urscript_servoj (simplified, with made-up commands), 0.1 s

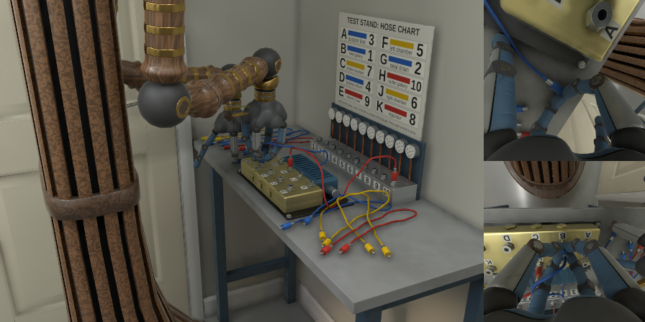R joints 6 -10 -41 104 -1 -93 -11, 386 56 934, 1 11 -99, 71 70 9, 8, tips 0 -14 178, 14 0 178, 0 13 179, -14 1 179. L joints 6 -20 -2 103 6 -86 65, 363 225 851, -4 -12 -99, -33 -94 12, 0, tips 0 9 160, 128 0 172, 0 -9 160, -124 0 173. Torso joints 677. Camera -202 -1204 1485, 35 86 -38, 92 -39 -3
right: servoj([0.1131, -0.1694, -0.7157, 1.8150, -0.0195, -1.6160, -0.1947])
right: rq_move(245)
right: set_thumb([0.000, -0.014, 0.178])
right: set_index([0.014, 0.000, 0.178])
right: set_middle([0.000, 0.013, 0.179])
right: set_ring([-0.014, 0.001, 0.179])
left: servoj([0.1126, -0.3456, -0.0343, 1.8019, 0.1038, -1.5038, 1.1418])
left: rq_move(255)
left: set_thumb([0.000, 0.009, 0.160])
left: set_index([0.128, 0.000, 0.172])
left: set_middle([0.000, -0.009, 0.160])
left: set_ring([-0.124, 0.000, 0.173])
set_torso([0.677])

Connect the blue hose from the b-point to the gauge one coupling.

right: servoj([0.1133, -0.1713, -0.7147, 1.8186, -0.0188, -1.6167, -0.1952])
right: rq_move(255)
right: set_thumb([0.000, 0.016, 0.157])
right: set_index([-0.025, 0.000, 0.146])
right: set_middle([0.000, -0.030, 0.144])
right: set_ring([0.028, 0.000, 0.145])
left: servoj([0.1124, -0.3442, -0.0341, 1.8061, 0.1020, -1.5134, 1.1427])
left: set_thumb([0.000, -0.005, 0.148])
left: set_index([0.130, 0.000, 0.170])
left: set_middle([0.000, 0.015, 0.138])
left: set_ring([-0.120, 0.000, 0.175])
